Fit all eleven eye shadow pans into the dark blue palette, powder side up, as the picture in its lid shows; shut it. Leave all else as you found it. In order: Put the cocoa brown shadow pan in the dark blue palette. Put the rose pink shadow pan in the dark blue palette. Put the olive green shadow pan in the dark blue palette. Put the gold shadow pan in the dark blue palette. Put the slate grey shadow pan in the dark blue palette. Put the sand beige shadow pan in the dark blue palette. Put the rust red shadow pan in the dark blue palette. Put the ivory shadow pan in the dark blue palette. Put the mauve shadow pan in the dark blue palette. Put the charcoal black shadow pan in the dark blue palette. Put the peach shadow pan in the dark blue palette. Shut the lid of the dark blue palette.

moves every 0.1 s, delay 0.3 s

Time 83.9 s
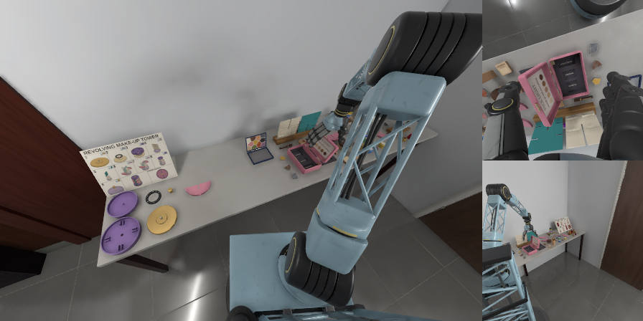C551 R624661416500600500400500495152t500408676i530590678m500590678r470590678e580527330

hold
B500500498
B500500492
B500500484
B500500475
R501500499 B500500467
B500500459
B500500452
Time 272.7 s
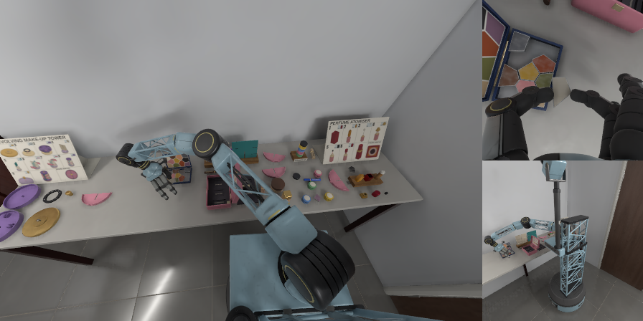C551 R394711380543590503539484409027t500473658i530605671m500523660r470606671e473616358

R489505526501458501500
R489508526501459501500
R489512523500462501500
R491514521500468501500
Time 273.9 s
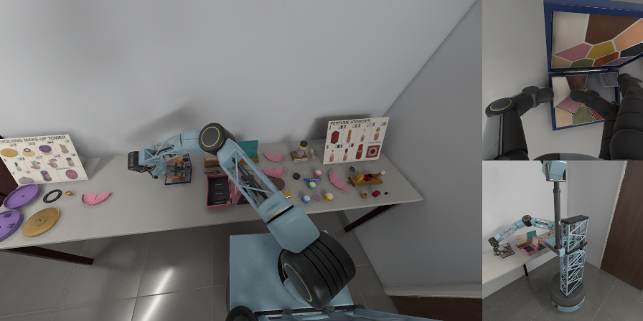C551 R384719402515590540599484499027t500473658i530605671m500523660r470606671e479612362

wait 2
R500500501500499500500
R501501501
R501501502500499500500
R501501502501499500500
R500501502
R500500501500499500500
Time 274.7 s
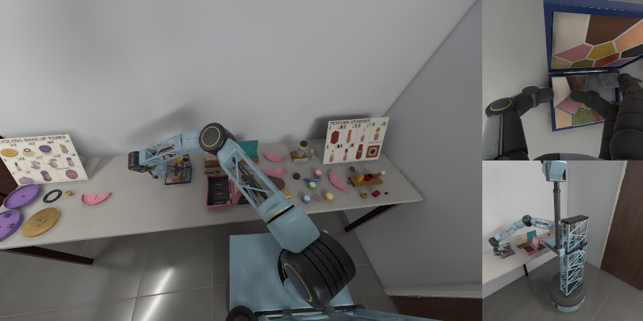C551 R384719402514590541599484500027t500473658i530605671m500523660r470606671e480612363

R500501500
R501502500
R500503500
R500503500
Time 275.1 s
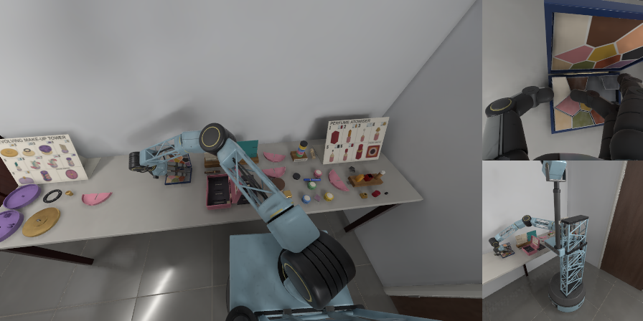C551 R384720403514590541599484501027t500473658i530605671m500523660r470606671e480612363

R500503500
R500503500
R500503500
R500499500
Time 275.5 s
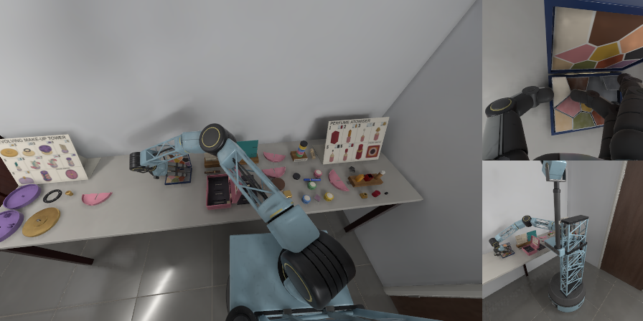C551 R384721403514590541599484502027t500473658i530605671m500523660r470606671e480612363

hold
hold
R501500500
hold
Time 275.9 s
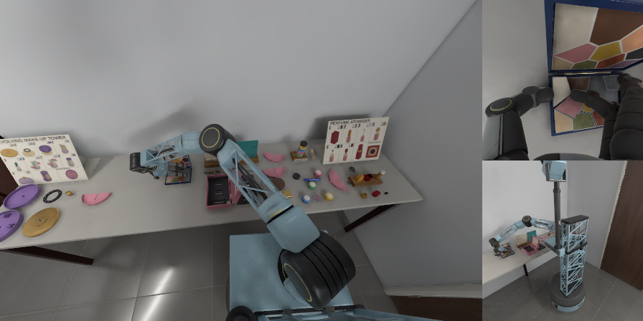C551 R384721403514590541599484502027t500473658i530605671m500523660r470606670e479613363

hold
R500499500i500501499m500497499r500501500
Ri500503499r500502499
R500499499i500504498r500503498
R501499498
R501499498
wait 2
Rm500496498
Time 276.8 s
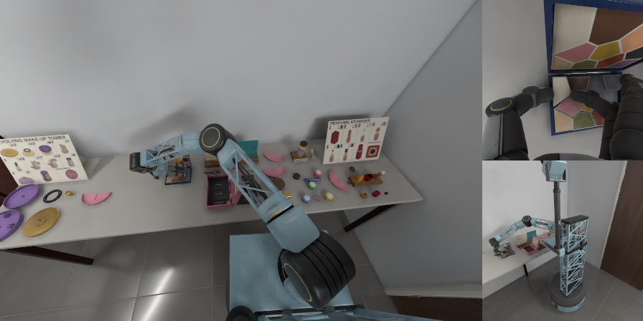C551 R384721403514590541599484502027t500473658i530609669m500523660r470609669e480612363

hold
Ri500499500r500499500
Rr500499501
hold
Ri500499501m500495498r500499501
Rr500498501
hold
R500500500500499500500t500503499i500498501r500498501
R500500499499496500500
R500499499499495499500
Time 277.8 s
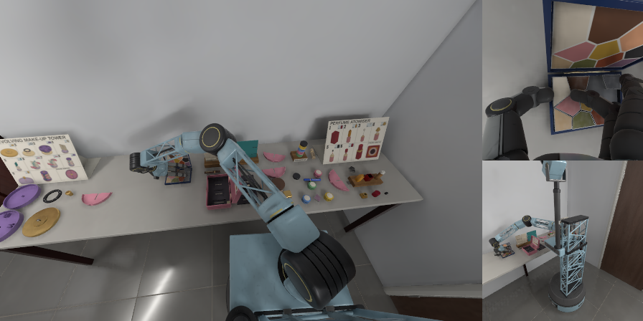C551 R384721403514590541599484502027t500473658i530607670m500523660r470607670e480612363

hold
hold
hold
hold
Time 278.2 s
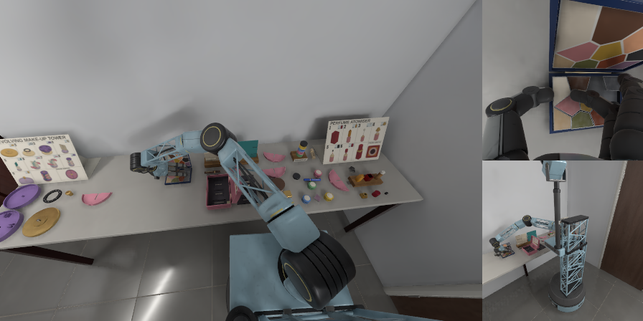C551 R384721402512590541599484506027t500473658i530606671m500523660r470606671e480612363

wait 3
Rt500501500m500498499
R500500500t500499500m500499500
Rm500501500
Rt500498500i500501499m500502500r500501499
